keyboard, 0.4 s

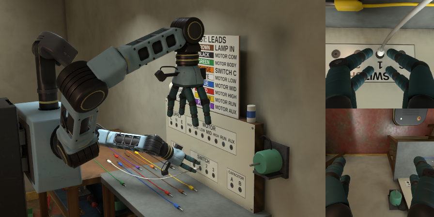R 59 248 1090, 0 100 0, -47 0 88, 112, tips 19 -66 131, 19 66 131, -19 66 131, -19 -66 131. L 110 606 1712, 74 54 40, -48 0 88, 22, tips 18 19 131, 19 -19 131, -19 -19 131, -19 19 131. Base. Camera 691, -1 20 98, 100 3 0

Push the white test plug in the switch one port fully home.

L> a8 f1 s5 i4 e1 l7
